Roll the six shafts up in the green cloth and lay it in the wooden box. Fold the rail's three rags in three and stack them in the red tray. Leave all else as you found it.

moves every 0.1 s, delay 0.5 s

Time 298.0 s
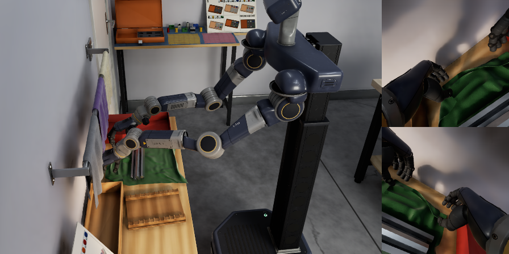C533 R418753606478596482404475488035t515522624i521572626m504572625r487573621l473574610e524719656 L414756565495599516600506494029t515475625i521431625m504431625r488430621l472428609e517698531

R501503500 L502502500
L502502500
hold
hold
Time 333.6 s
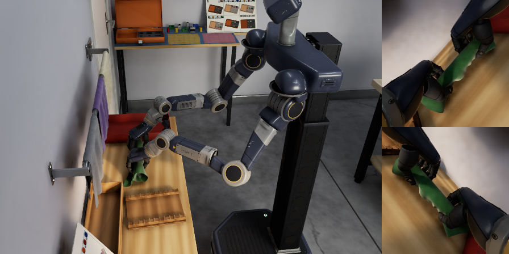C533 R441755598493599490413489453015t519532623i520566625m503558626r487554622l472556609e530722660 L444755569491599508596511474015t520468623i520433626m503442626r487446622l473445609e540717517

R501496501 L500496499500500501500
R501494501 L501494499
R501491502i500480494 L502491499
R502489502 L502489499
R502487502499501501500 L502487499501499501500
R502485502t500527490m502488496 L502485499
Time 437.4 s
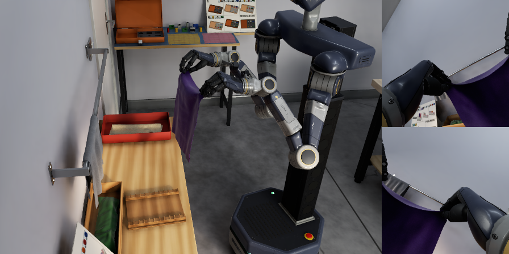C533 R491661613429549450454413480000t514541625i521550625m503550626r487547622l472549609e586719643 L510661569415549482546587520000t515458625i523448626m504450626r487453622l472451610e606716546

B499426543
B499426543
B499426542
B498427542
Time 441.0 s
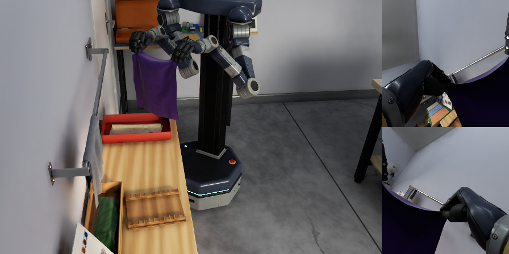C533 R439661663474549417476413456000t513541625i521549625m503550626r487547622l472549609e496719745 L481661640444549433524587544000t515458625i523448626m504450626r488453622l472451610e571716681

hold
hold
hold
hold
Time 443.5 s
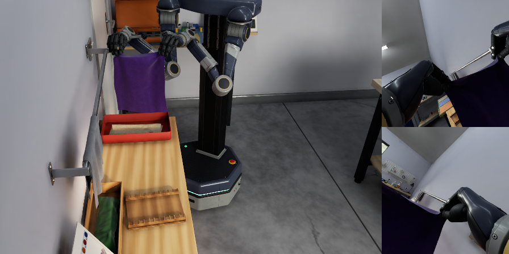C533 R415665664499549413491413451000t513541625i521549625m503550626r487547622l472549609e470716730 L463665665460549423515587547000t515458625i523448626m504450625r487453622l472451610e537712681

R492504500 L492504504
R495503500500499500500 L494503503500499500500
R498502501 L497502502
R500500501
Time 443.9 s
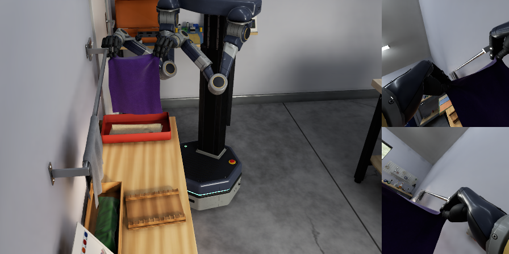C533 R409668663502549413493413451000t513541625i521549625m503550626r487547622l472549609e465715729 L457668667462549421514587548000t515458625i523448626m504450625r487453622l472451610e532711682

hold
L501499501
hold
hold
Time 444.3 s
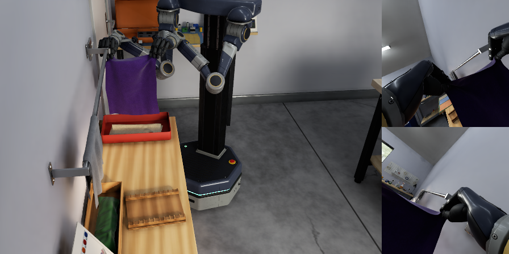C533 R407670663503550413493413450000t513541625i521549625m503550626r487547622l472549609e463714729 L454669668464549421513587548000t515458625i523448626m504450625r487453622l472451610e529710682

hold
hold
hold
L502500500
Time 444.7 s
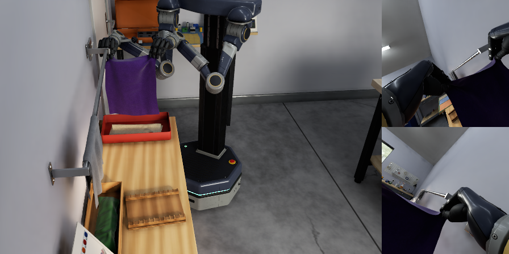C533 R407670663503550413493413450000t513541625i521549625m503550626r487547622l472549609e463714729 L454669668464549421513587548000t515458625i523448626m504450625r487453622l472451610e529710682

hold
hold
L501499501
hold
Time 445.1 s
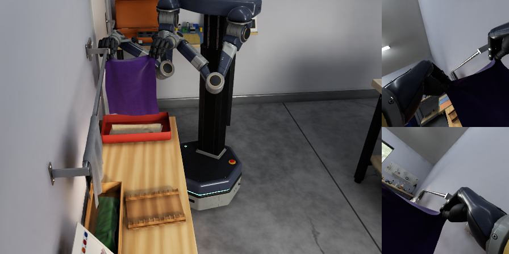C533 R407669663503550413493413450000t513541625i521549625m503550626r487547622l472549609e463714729 L454669668464549421513587548000t515458625i523448626m504450625r487453622l472451610e529710682

hold
hold
hold
R502501500 L501502501
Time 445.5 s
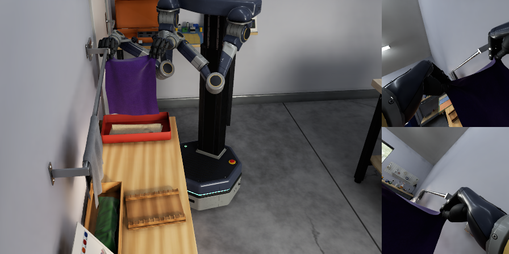C533 R407670663503550413493413450000t513541625i521549625m503550626r487547622l472549609e463714729 L454670668464549421513587548000t515458625i523448626m504450625r487453622l472451610e529710682

R502504500 L501504501
R501508499 L501508500
R501511499 L502511500
R501512498 L502513500
R502514498 L501514500
R502515497 L501515500
R501514496e506503504 L501514499
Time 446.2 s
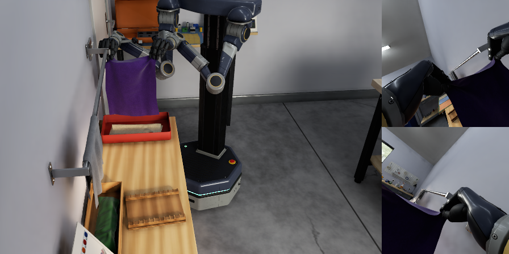C533 R407672663503550413493413450000t513541625i521549625m503550626r487547622l472549609e464715730 L454672668463549421513587548000t515458625i523448626m504450625r487453622l472451610e531711683

R501513495 L501514496
R502513493 L502513494
R502513491 L502513491
R503513489 L502513489
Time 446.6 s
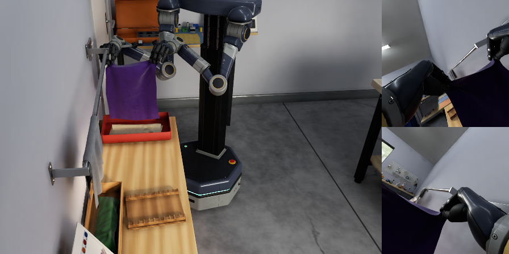C533 R407678661503550413493413450000t513541625i521549625m503550626r487547622l472549609e466718733 L454678668463549421513587548000t515458625i523448626m504450625r487453622l472451610e534715685

R502513488 L502513487e513503498
R502513487501500500500 L503514487501500499500
R503514486502500500500 L503514486502500499500
R503514485503500500500 L502515484503500499500
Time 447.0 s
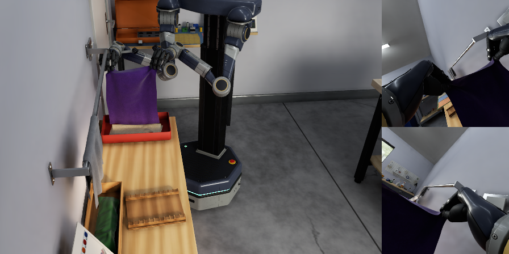C533 R407684658503550413493413450000t513541625i521549625m503550626r487547622l472549609e468719735 L454684665463549421513587548000t515458625i523448626m504450625r487453622l472451610e539717686

R502515484504500500500 L502515483504500499500
R502515483504500500500 L503515483504500499500
R502514482504501499500 L503514483504500499500
R503514483505500499500 L502514483505500499500
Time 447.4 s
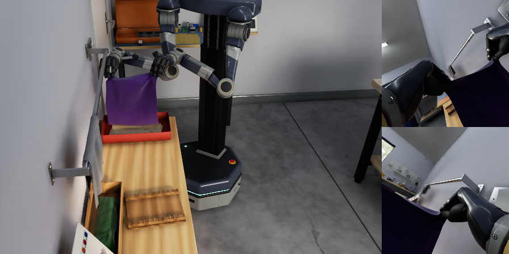C533 R408690652503551414493414449000t513541625i521549625m503550626r487547622l472549609e469720736 L455690659464551422514586549000t515458625i523448626m504450625r487453622l472451610e545719686

R503513485505500500500 L502513484505500499500
R502511486504500500500e500494492 L502512485504500499500e506499497
R502509488503500499500 L502510488504500499500e505498496
R502507490503500499500 L502508490503500499500
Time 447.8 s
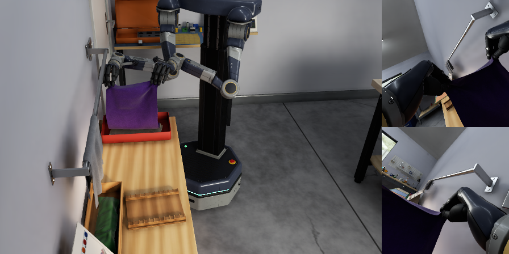C533 R409697644503556417492418444000t513541625i521549625m503550626r487547622l472549609e469719734 L456697651465556425515583554000t515458625i523448626m504450625r487453622l472451610e550721687

R501505493503501500500 L502505494502500499500
R500503497 L502503496
R501501499
hold
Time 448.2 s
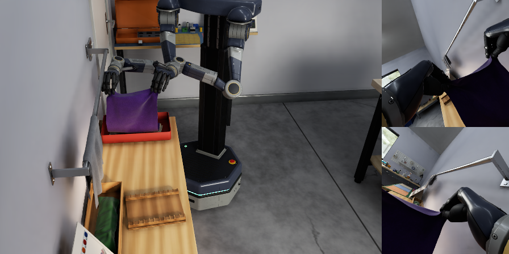C533 R410703638504561421492421439000t513541625i521549625m503550626r487547622l472549609e469717732 L457703644466562429516578560000t515458625i523448626m504450625r487453622l472451610e552721686

hold
hold
hold
hold
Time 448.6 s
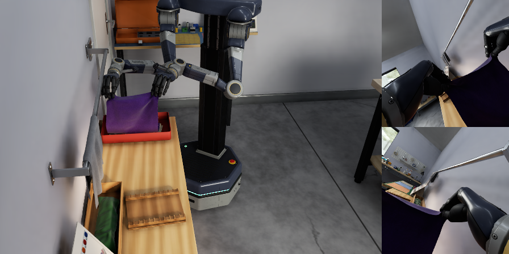C533 R410705635503563423491423437000t513541625i521549625m503550626r487547622l472549609e469716731 L457705642466563430517577562000t516458625i523448626m504450625r487453622l472451610e553721686

hold
R500501503501499500500 L500501503501500500500
R500503506 L500503505
R500506509502500500500 L500506509502500499500
R500508512502500499500 L499508512503500499500
R499510514503500499500 L499510514503500499500
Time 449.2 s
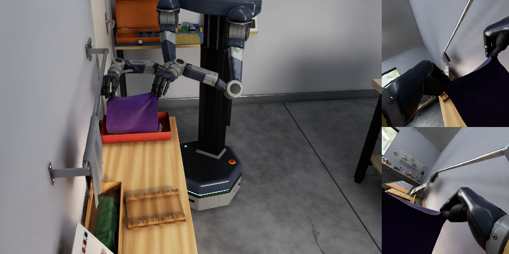C533 R410705635503563423491423437000t513541625i521549625m503550626r487547622l472549609e469716731 L457705642466563430517577561000t516458625i523448626m504450625r487453622l472451610e553721686

R499512516504500500500 L499512515503500499500
R499513517504500500500 L499514516504500499500
R499514517504500499500 L499514515504500499500
R499513516504500499500 L499513514504500499500
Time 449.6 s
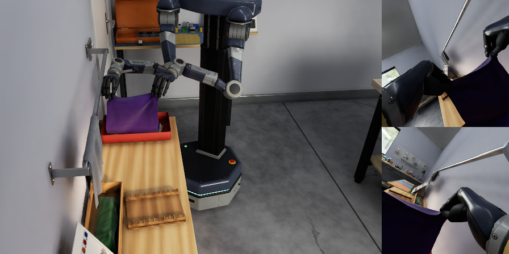C533 R410708639504565424491425434000t513541625i521549625m503550626r487547622l472549609e469718733 L457708645467566432518575564000t516458625i523448626m504450625r487453622l472451610e552722688

R499513514504500499500 L500513513504500499500
R499514513504500499500 L500514512504500498500
R499515512505500499500 L499515511505500498500
R500515512506500500500 L499516511505500499500e498501502
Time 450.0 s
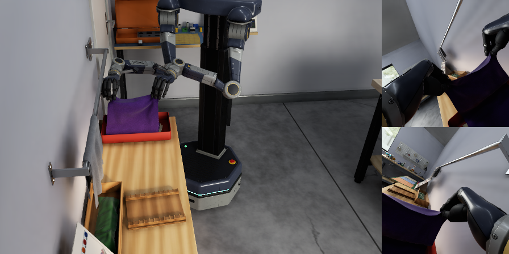C533 R409714646505570428491429430000t513541625i521549625m503550626r487547622l472549609e469721737 L456714652468570436519571568000t516458624i523448626m504450625r487453622l472451610e551724691

R500516512506500500500 L499516511505500499500
R500516512506500499500e501502503 L500516510506500498500
R499517511506500499500 L500516509506500498500
R500515509505500499500 L500515508505500498500
